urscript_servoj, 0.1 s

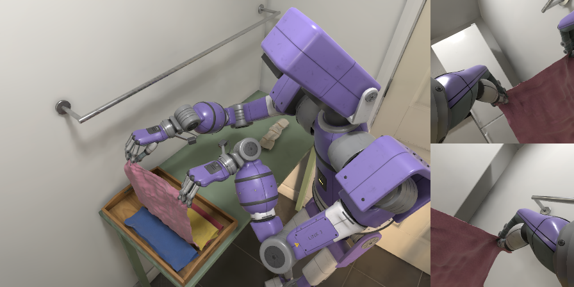R joints 46 42 -17 114 30 -46 22, 598 -207 303, 63 17 -76, 74 19 65, 0, tips 15 43 124, 22 51 126, 4 49 126, -13 47 122. L joints 56 -2 -63 119 -49 -112 56, 467 -23 304, 63 17 -76, -70 -32 -64, 0, tips 16 -42 126, 23 -52 126, 5 -48 126, -13 -47 122. Torso joints 484. Base. Camera 501 494 972, -18 -72 -68, -97 26 -2
servoj([0.7941, 0.7403, -0.2985, 1.9970, 0.5155, -0.8048, 0.3916]) # right
rq_move(255) # right
set_thumb([0.015, 0.043, 0.124]) # right
set_index([0.022, 0.051, 0.126]) # right
set_middle([0.004, 0.049, 0.126]) # right
set_ring([-0.013, 0.047, 0.122]) # right
servoj([0.9743, -0.0322, -1.0911, 2.0750, -0.8544, -1.9554, 0.9730]) # left
rq_move(255) # left
set_thumb([0.016, -0.042, 0.126]) # left
set_index([0.023, -0.052, 0.126]) # left
set_middle([0.005, -0.048, 0.126]) # left
set_ring([-0.013, -0.047, 0.122]) # left
set_torso([0.484])
set_base([0.000, 0.000, 0.0000])

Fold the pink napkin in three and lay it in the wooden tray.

servoj([0.7728, 0.7465, -0.2720, 2.0264, 0.5002, -0.8000, 0.4076]) # right
rq_move(254) # right
set_thumb([0.017, 0.057, 0.118]) # right
set_index([0.020, 0.041, 0.122]) # right
set_middle([0.005, 0.043, 0.123]) # right
servoj([1.0073, -0.0289, -1.1228, 2.0862, -0.8567, -1.9865, 0.9790]) # left
set_thumb([0.017, -0.062, 0.119]) # left
set_index([0.020, -0.040, 0.122]) # left
set_middle([0.005, -0.043, 0.123]) # left
set_base([0.000, 0.000, 0.0002])
